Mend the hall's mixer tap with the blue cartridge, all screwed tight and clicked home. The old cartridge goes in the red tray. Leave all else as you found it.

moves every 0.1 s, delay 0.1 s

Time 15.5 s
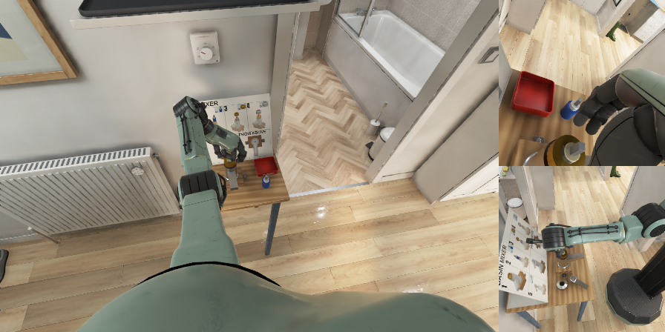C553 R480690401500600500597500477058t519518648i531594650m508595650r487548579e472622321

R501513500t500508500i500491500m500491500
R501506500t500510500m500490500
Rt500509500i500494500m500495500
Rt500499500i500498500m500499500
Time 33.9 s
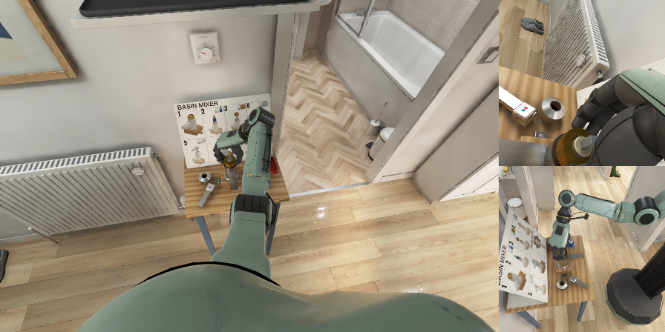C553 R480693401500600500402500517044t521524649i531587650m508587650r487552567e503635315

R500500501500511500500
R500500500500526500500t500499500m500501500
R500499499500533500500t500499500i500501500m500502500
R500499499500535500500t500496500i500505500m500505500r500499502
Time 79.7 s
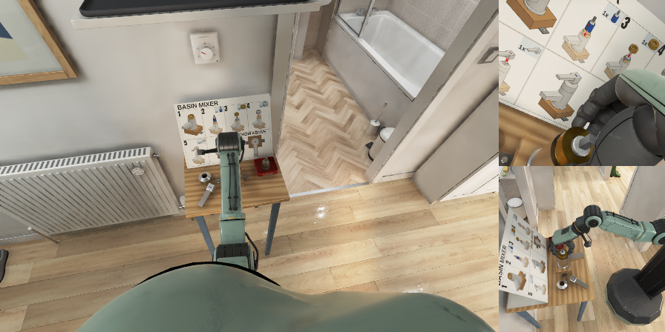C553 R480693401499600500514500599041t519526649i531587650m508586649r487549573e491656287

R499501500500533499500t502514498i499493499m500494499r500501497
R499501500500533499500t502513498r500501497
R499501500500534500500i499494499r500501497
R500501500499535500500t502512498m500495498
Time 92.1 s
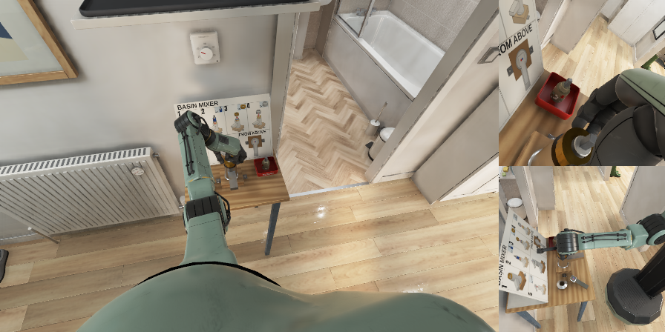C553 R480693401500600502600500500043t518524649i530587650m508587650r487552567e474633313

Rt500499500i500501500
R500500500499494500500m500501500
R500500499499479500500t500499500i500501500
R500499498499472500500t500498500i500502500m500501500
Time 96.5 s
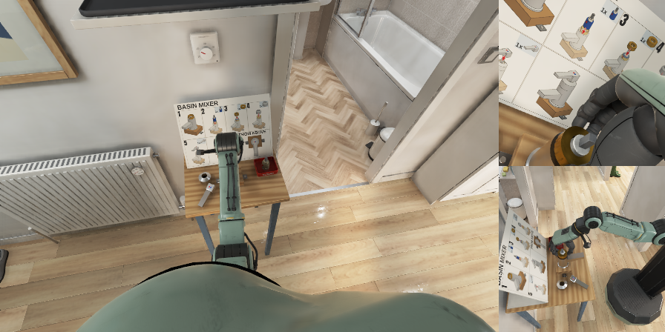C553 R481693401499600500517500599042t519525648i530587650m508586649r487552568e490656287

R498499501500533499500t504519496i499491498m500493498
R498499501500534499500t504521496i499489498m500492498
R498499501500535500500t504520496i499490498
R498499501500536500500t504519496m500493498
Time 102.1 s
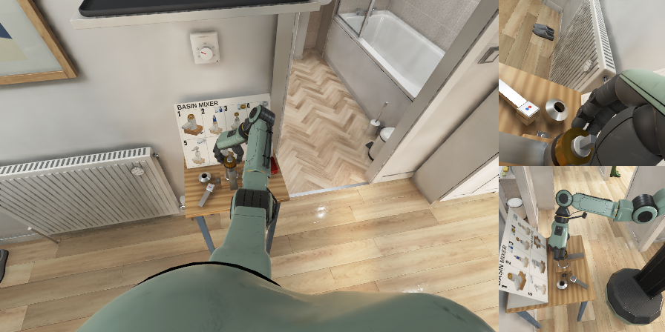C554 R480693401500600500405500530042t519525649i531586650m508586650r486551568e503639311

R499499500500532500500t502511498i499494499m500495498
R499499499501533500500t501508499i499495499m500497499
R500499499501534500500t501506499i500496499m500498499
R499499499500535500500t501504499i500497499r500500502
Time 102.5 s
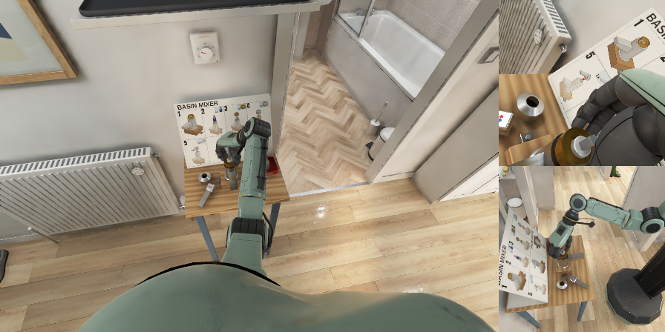C554 R480693401500600500431500573043t519524649i531586650m508586650r487551568e500650297

R499499500500534500500m500498500r500499503
R499499500501533499500t502506499r500499504
R500499499501532499500t503511498i499495499m500496499r500499502
R500499499500532500500t503516498i499492499m500493498r500500499
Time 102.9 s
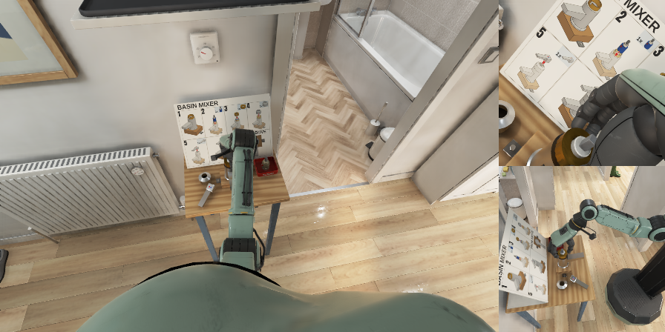C554 R480693401499600500476500597043t519525648i531586650m508587650r487550571e495656289

R499499500500532500500r500501497
R499499500500532499500
R499499500500533499500t502511498i499493499m500495498r500501498
R499499500500533499500t502508499i499495499m500496499
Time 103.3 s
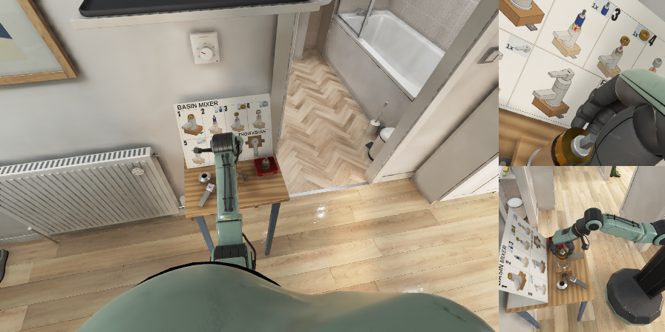C553 R480693401499600500519500598042t520525649i531586650m508586650r487551569e491656287

R499499500499533499500t502505499i499496499m500497499
R499499500499534499500t502504499r500499501
R499500501499535499500t501503499i499497499m500498499r500499503
R499500500499537499500t501505499i499496499r500499504
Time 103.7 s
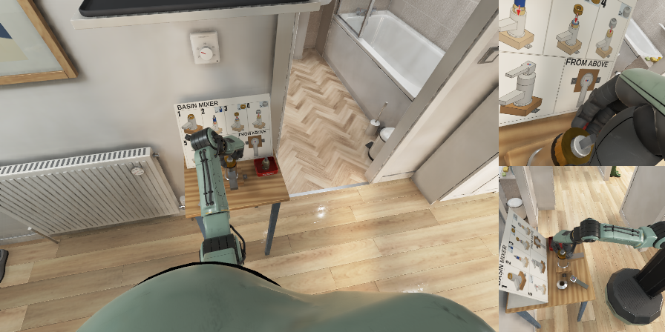C554 R480693401499600501571501571043t520524649i531586650m508586650r487551569e483652294

R499499500499537499500t502509499i499496499m500497499
R499499500499535499500t502513498i499493499m500494498r500500501
R499499500499533499500t502519496i499490498m500491497r500500498
R499499500499532499500r500501497
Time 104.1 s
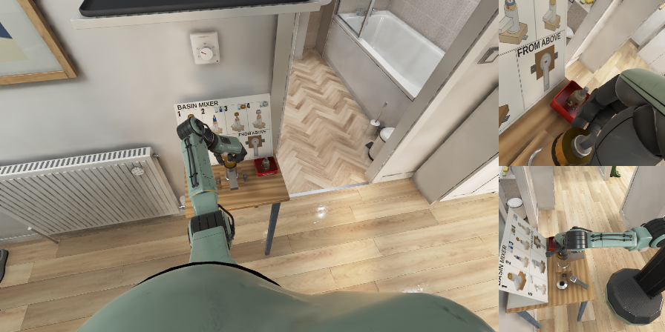C553 R480693401499600501595500530042t520525649i531586650m508586649r487550572e478644303

R499499500499529500500t501509499i499495499m500496499r500500499
R500499500499526500500t500499500i500501500m500500501r500500502
R500499500498515500500m500501500
R500499500498496500500t501499500i500501500
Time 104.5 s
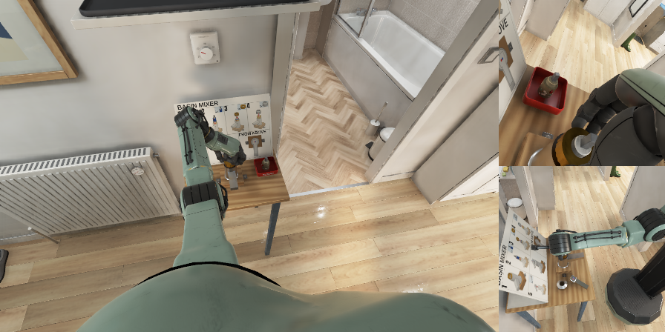C554 R480693401500600501599500488045t519524649i531587650m508588650r487551571e473628317

R500499499499480500500t501499500i500501500m500501499
R500499498500473500500t501499500i500502500m500501500
R500500499500471500500t500496500i500504500m500504500
R500501500500470499500m500504500
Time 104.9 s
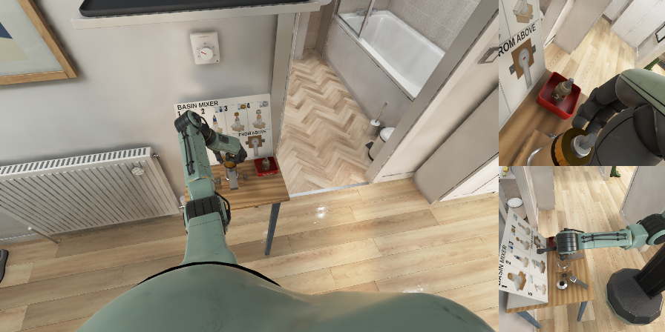C553 R480693401499600500597501525049t520522649i531590650m508590650r487551572e476640307

R500501500501468500500t500498500r500499502
R500501500501465500500m500501500r500498504
R500500499500463500500r500498505
R500500499500464500500r500499505
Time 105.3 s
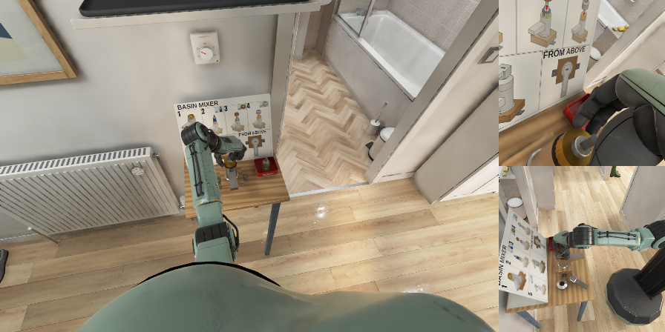C553 R480693401500600500571500571053t520520649i531592650m508593650r487549576e482651294

R501500500501466500500
R500501500501467501500r500500502
R500501500500467501500
R500501500500467501500r500500501
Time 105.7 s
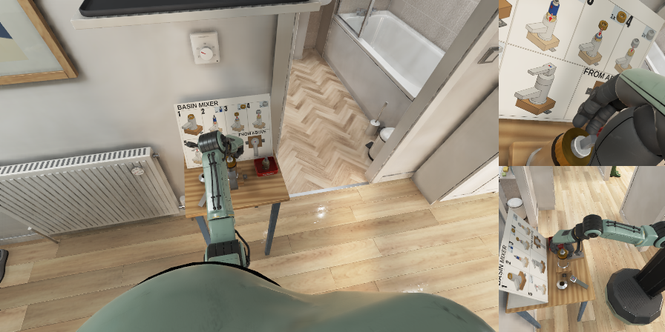C553 R480693401501600500526500597053t520520649i531592650m508593650r487548579e489656287

R500501500500468501500
R500500500500468501500
R500500501500468501500
R500500501499468501500
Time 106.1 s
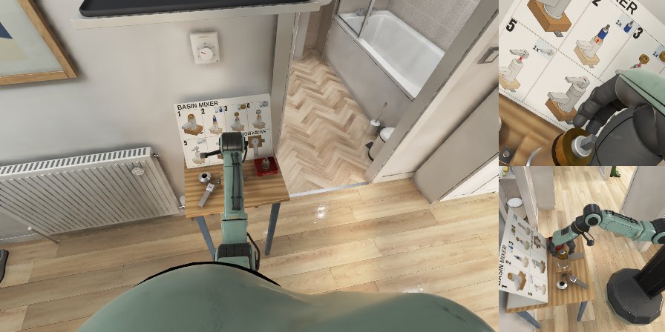C553 R480693401501600501477500597053t520520649i531592650m508593650r487548580e494656289

R500500500499468501500
R500500500500467501500
R501501500499466501500
R501500501499465501500
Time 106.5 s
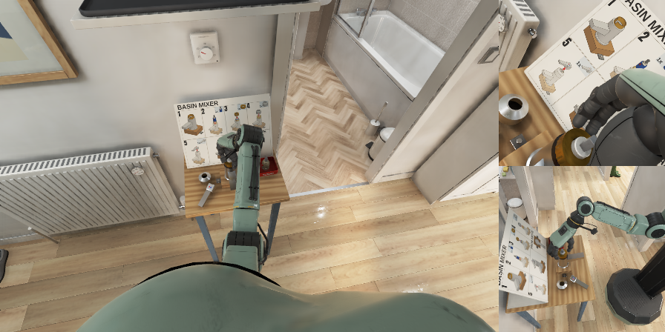C553 R480693401501600501432500573053t520520649i531592650m508593650r487548580e499651297

R500500501499465501500
R500500500499467501500
R499499499499468501500
R499499500499470500500t500502500i500498500m500499500
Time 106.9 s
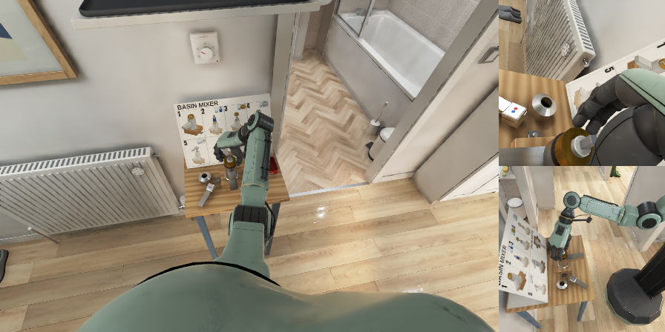C554 R480693401500600501405500530053t520520649i531592650m508593650r487548580e503639310

R500499500499473500500t500505500i500495500m500495500
R500499500499477500500i500495500
R500499500499494500500t500504500i500496500m500495500
R500499500499514500500t500505500m500499500
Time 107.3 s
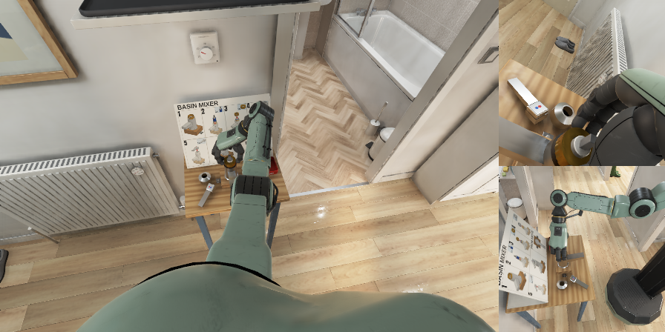C554 R480693401500600500400500502045t520523649i531587650m508587650r487548580e503628320

R500500499500525500500t501519496i499492498m499494498r500500497
R500499498500530500500t503531492i498485497m499488496r500500496
R499500499500532500500t504528492
R499500500500533500500t504525494i498485497m500487497r500500497
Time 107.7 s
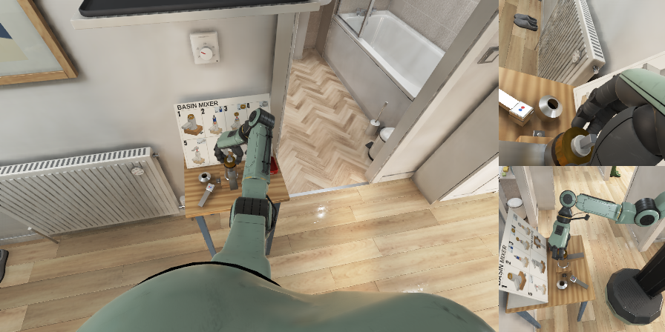C554 R480693401500600500410500543041t518527648i531586650m508586649r487548576e502642307

R499499500501534500500t504521495i498488497m500490497r500500497
R498499500501535500500t503517497i498490498m500493498r500500497
R499500499501535500500t502511498i499493499m500496499r500501497
R499500500500534500500t502509499i499495499m500497500r500501497
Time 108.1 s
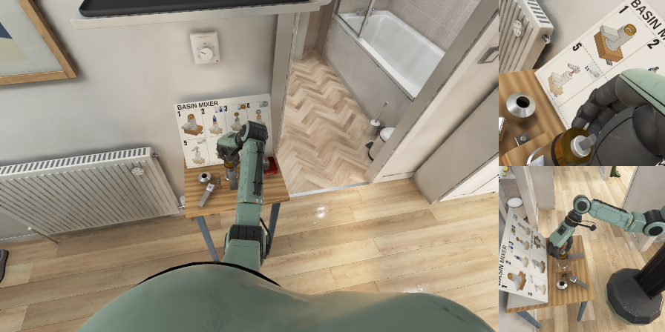C553 R480693401500600500444500583042t519526649i531586650m508586649r487549572e498652294

R499499500500533500500t502507499m500498500r500501497
R499500500501533500500t502506499i499495499r500501497
R499500500501533500500t502506499i499496499m500498499r500501498
R499500500500533499500r500501500
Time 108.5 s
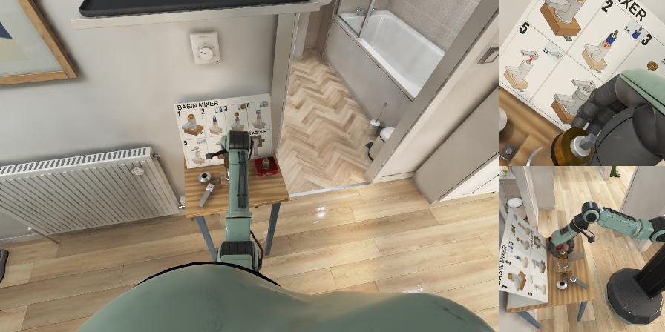C553 R480693401499600500484500599043t519525649i531586650m508586650r487550569e494656289

R499500500500533499500t502509499i499494499m500497499
R499500500500533499500t503513498i499492499m500495499r500501500
R499499500500533500500t503516497i499490498m500494498r500501499
R499499500500533500500i499491498
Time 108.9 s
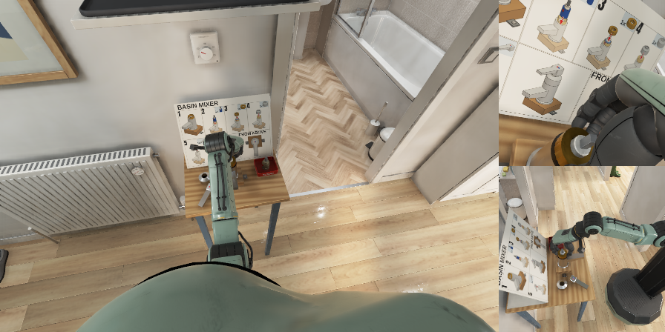C553 R480693401499600500540500592042t519525649i531586650m508586649r487551569e487655289

R499500500500534499500t502514498m500495499r500500499
R499500501500536499500t502512498i499492499
R499499501500538499500
R499499500499538499500t502511498i499494499m500497499
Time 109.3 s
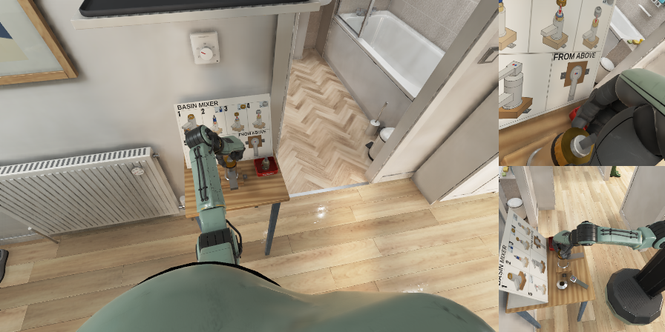C553 R480693401499600501581500558042t519525649i531586650m508586650r487551568e480649297

R499500501499535500500t502509499
R499500501500533500500t502507499i499495499m501498500
R499499500500532499500t502506499i500496499
R499500500499529500500t501503500i500498500m500499500
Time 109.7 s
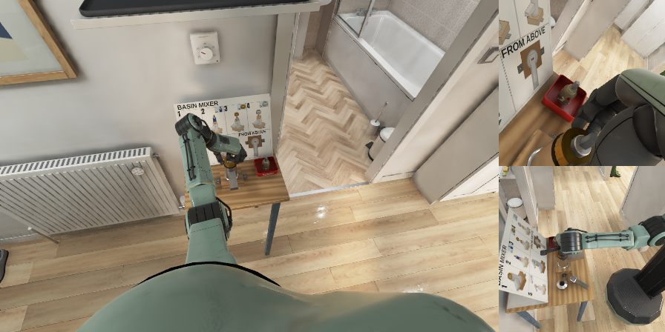C553 R480693401500600501599500510043t519525649i531586650m508586650r487551568e475637311

R499500501499526500500t500501500i499500500m499500500
R500500501500512500500t500499500i499500500
R500500500500492500500i500501500m500500499
R500499499500478500500t501499500i500501500m500501499
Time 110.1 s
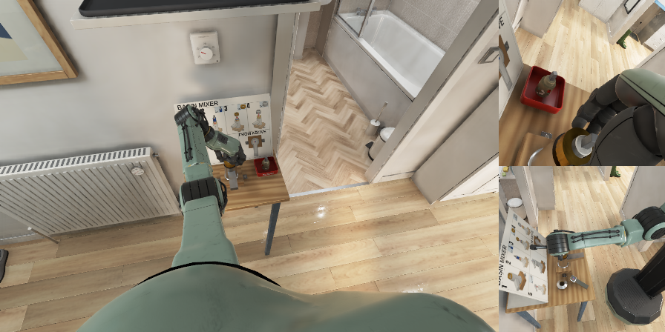C554 R480694401500600500600500495045t519523649i530587650m507587650r487551568e474631315

R500499499500472500500t500498500i500502500m500502500
R500500499500471500500t500496500i500505500m500505500r500499502
R500501500500471500500r500498506
R500502500500468500500t500498500i500502500m501502500r500499506
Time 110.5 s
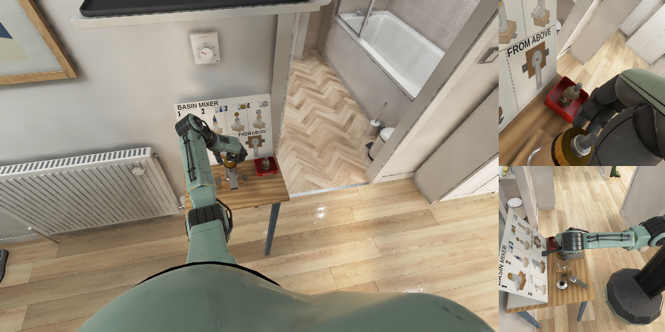C553 R480693401500600500593500538053t519520649i531592650m507592649r487550570e477644303

R500501500501464500500r500499507
R500500499501463500500r500499506
R500500499501464500500
R501501500501466500500
